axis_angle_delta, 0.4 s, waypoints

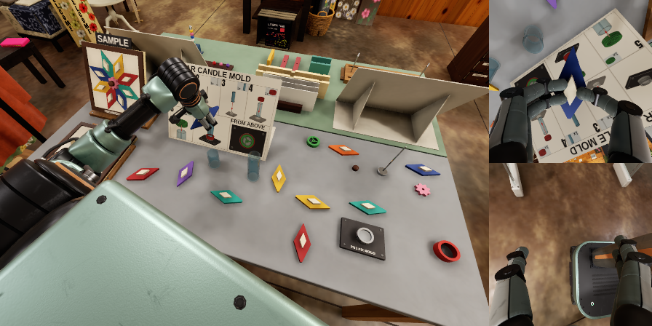R -109 -312 631, -60 16 -78, -2 98 22, 126, tips 0 -75 146, 12 74 147, -12 74 147. L 496 435 1047, 40 18 -90, 27 91 30, 12, tips 0 17 130, 12 -12 131, -12 -12 131. Base. Head 32 55. Camera 114 39 1553, 49 30 -82, 53 -85 0

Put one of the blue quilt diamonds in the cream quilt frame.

right position: 0.0 0.1 0.0; thumb: 0.0 0.0 0.0; index: 0.0 0.0 0.0; middle: 0.0 0.0 0.0
left position: 0.0 0.1 0.0; gripper: 0.0; thumb: 0.0 -0.5 -0.2; index: 0.0 0.7 -0.4; middle: 0.0 0.5 -0.3
base: -2.6 10.9 10.7
